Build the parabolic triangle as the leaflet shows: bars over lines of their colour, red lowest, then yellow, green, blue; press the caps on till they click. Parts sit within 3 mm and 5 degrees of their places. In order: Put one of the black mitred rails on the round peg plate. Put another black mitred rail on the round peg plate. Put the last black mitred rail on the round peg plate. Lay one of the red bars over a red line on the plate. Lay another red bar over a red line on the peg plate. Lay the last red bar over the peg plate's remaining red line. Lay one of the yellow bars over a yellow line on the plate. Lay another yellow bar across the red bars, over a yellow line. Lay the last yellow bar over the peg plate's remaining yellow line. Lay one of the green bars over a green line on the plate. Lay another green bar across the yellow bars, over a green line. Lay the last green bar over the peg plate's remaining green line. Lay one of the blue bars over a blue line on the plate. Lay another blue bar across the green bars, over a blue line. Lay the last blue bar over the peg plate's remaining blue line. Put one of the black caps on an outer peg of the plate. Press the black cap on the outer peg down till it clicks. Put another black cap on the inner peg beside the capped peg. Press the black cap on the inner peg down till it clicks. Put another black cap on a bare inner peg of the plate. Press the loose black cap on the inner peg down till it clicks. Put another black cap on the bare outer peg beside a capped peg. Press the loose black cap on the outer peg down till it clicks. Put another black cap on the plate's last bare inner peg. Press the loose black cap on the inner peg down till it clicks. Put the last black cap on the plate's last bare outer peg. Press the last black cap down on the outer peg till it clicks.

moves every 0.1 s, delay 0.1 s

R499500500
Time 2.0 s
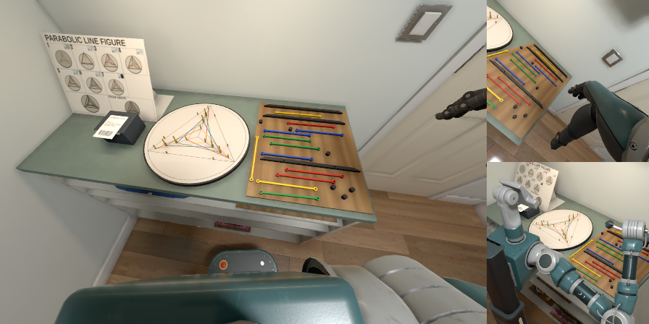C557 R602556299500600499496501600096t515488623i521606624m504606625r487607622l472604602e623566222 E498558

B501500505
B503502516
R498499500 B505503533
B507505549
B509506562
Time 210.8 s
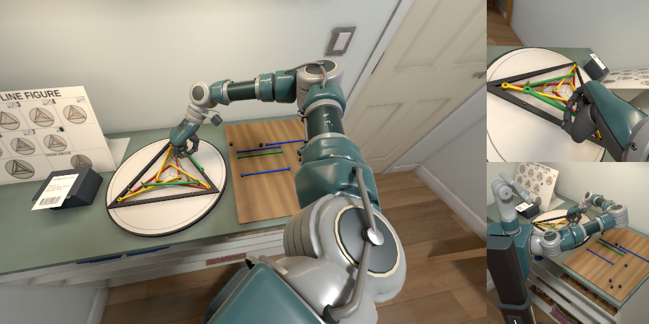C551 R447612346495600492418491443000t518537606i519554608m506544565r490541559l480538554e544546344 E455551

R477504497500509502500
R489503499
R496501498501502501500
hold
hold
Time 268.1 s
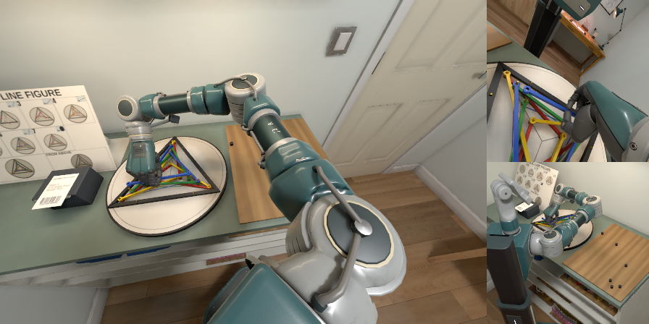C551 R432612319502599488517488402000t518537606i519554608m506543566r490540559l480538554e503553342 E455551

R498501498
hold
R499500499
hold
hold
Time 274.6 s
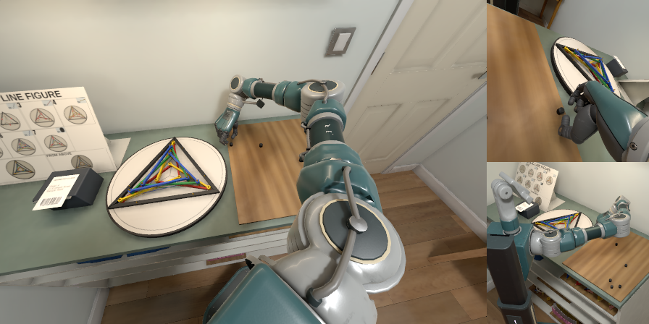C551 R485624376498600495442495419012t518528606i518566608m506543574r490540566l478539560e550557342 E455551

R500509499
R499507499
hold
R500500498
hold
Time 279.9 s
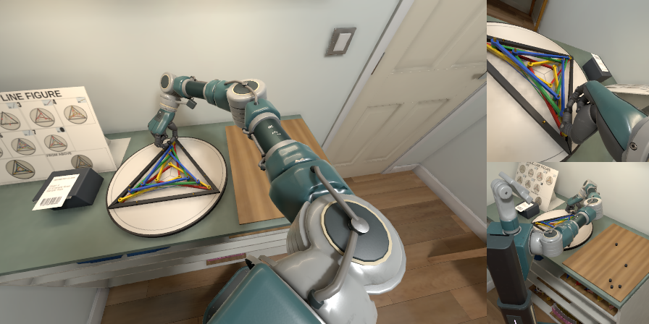C551 R426616364497600494442493419003t518533606i519559608m506545562r490543555l478542551e504557342 E455551

R500503499
R500504498
hold
hold
hold
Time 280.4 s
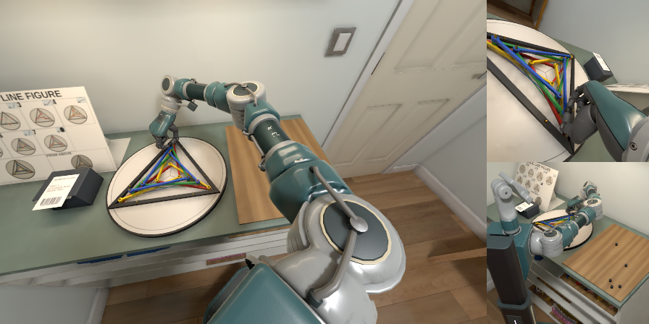C551 R426618364496600494442493419003t518533606i519559608m506545562r490543555l478542551e504558342 E455551

Rt500501499i500497498
Rt500501500i500499500
Rt500499500i500501500
Rt500498500i500502500
Rt500497501i500502500
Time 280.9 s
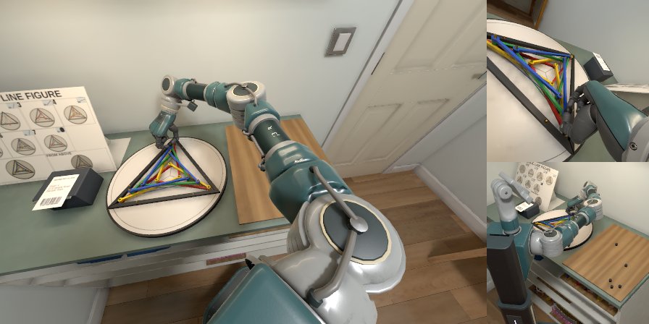C551 R426618364496600494442493419004t518533606i518559609m506545562r490543555l478542551e504558342 E455551

Rt500496501i500503500
Rt499494501i499506500m500499504r500498504l500498503
Rt499497499i499505499m500498507r500499503
Rm500498508r500498507l501498506
Rm500500506r500499504l500500504
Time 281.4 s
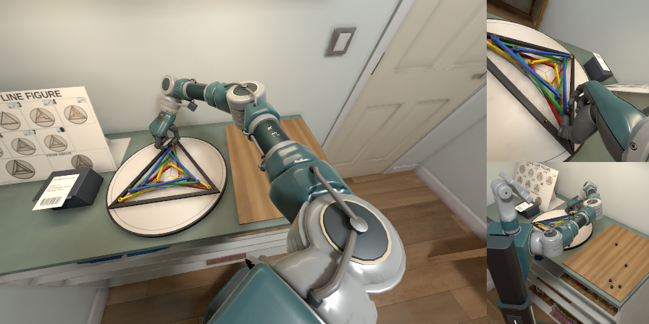C551 R426618364496600494442493419013t517527607i518566608m506544566r490542558l478540553e504558342 E455551

R500497499m500501505l500500503
R500492499r500500502l500500502
R500488497m500500502
R500487496499500500500r500500502
R498489494498500501500r500500502l501500501
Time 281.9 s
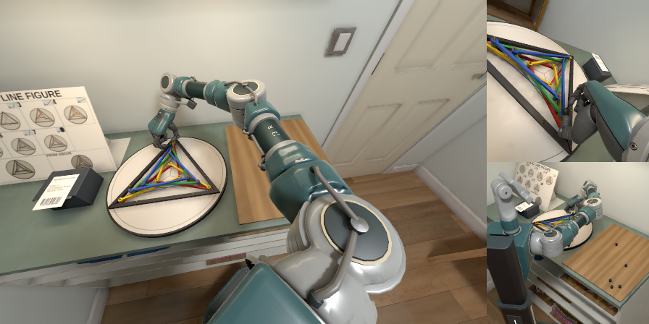C551 R426616364497600494442493419013t517527606i517567608m506544574r490541563l478540558e504557342 E455551

R495493492497500502500
R494497490497500502500r500500502l500500501
R495501490497500502500l500499501
R496504493498500502500
R499506496
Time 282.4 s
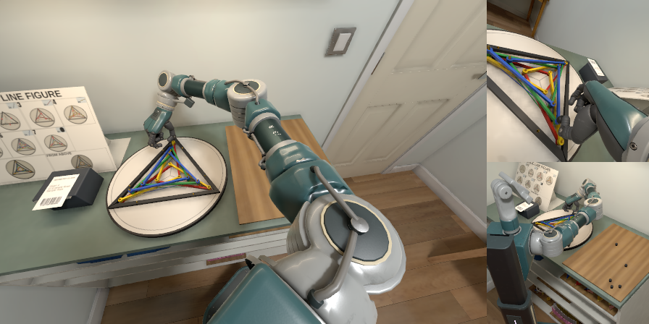C551 R424613361494599489443488419013t517527606i517567608m506544574r490540566l479539559e504557342 E455551

R500509498
R501511498
R501513498
hold
Rt501498503
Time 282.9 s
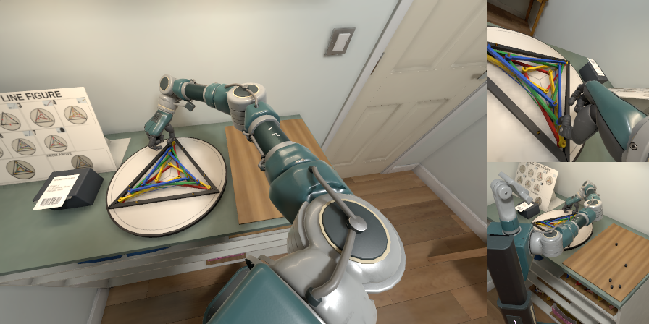C551 R423615361492599489443487419011t516529603i517567608m506544574r490540566l479539560e503559342 E455551

Rt501498504
Rt502497505
R500507496e498501500
R500503496t501496506
R500496496t501496506
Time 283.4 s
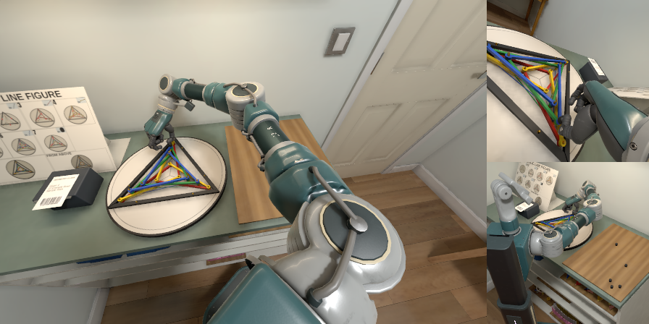C551 R423615361493599489443487419011t517529604i517567608m506544574r490540566l479539560e503558342 E455551

R500488496t501496506
R505485498t501497504
R514488500t500500499
R528496503t499502497
R541500505500500500500e537497508
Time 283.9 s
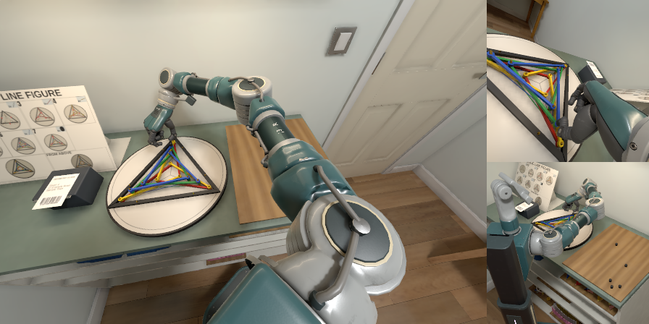C551 R427610360493599489443487419015t518525609i517567608m506544574r490540566l479539560e507555343 E455551

R549502507501500499500e542495507
R551502507t500501499
R551503507
R552505507501500499500
R552505507
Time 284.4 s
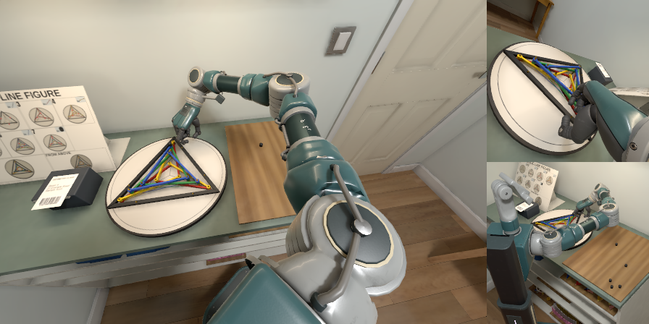C551 R451611365493599490443488419013t517527606i517567608m506544574r490540566l479539560e529554346 E455551

R552505507501500499500e537500496
R551505507e534498495
R551505507501500499500
R551506507
R552506507501500498500
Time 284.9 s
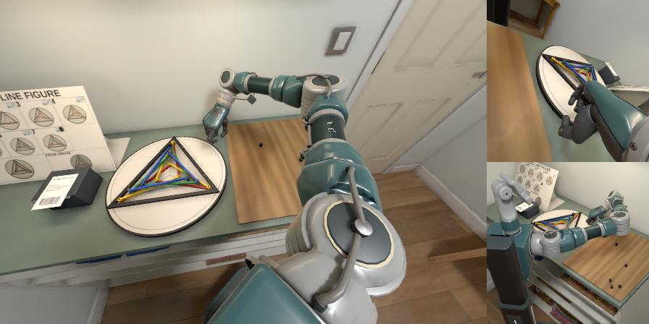C551 R478614369495600492442491419013t517527606i517567608m506544574r490540566l479539560e549554343 E455551

R551507507
R551507507501500499500
R551507507501500499500
R551508507
R544509506501499499500
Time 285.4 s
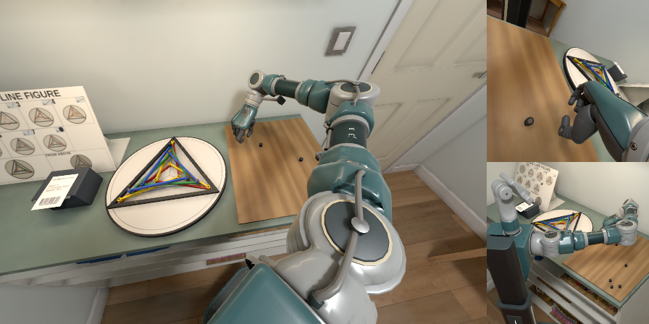C551 R504618374496600494442493419013t517527606i517567608m506544574r490540566l479539560e564555337 E455551

R532508504
R518505501501500499500
R507502500
hold
hold
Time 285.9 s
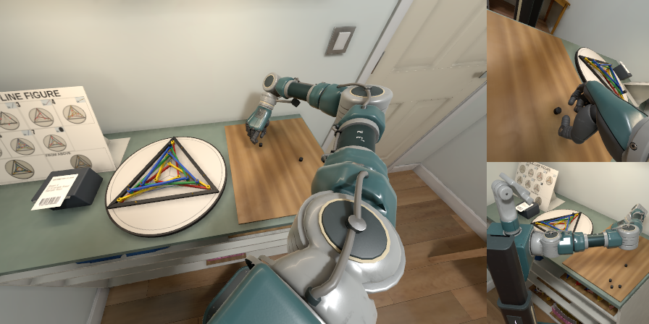C551 R516621376497600495442494419013t517527606i517567608m506544574r490540566l479539560e570556334 E455551

hold
R504505495
R508512492
R508515493
R503512496
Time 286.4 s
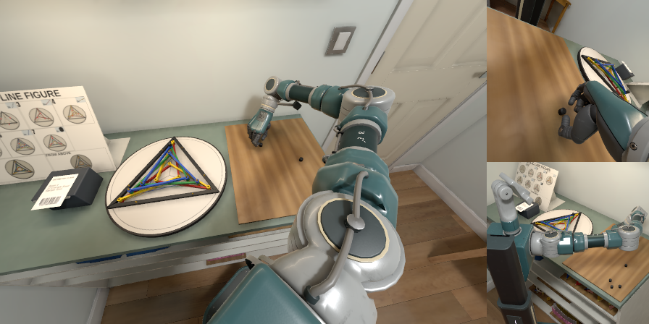C551 R518624375497600495442494418013t517527606i517567608m506544574r490540566l479539560e571556333 E455551

R500509498
R499506498e496500503
R500503499e496498503
R500500499500500500500
hold
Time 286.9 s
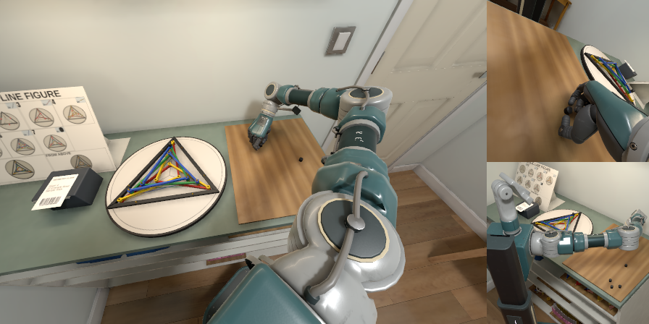C551 R518628374497600495442494419012t517528606i517567608m506544574r490540566l479539560e571556334 E455551

hold
Rt500504500i500495500
hold
Ri501495500
Rt501503500i501495500
Ri501495500
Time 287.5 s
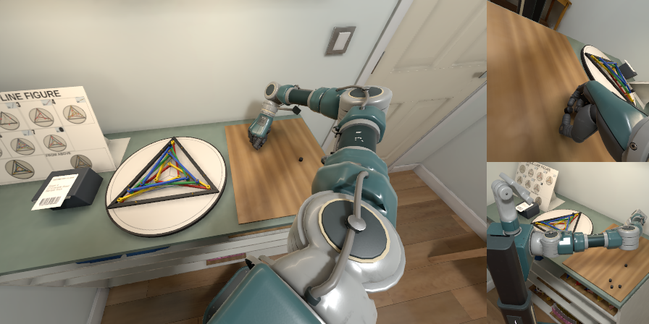C551 R518628374497600495442494419007t517531606i518562608m506543574r490540566l479539560e571556334 E455551

Rt500502500i500495500
Rt500499499i500499499
Rt500502499i500498498m500500498r500500498l500501498
Rt501503498i501497497m500500497r500500497l501500497
Rm500500497l501501497
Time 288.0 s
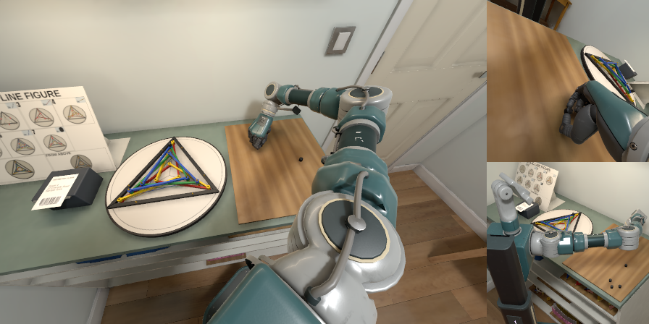C551 R518628374497600495442494419005t517531606i518559608m506544573r490540566l479539559e571556334 E455551

R499498499t500504499i501495499m500500497r500500497l501501497
R499495499m500500497r500500497
R500492498m500500497l500500498
R501489498i501495497m500500497r500500497l500500498
R500487498
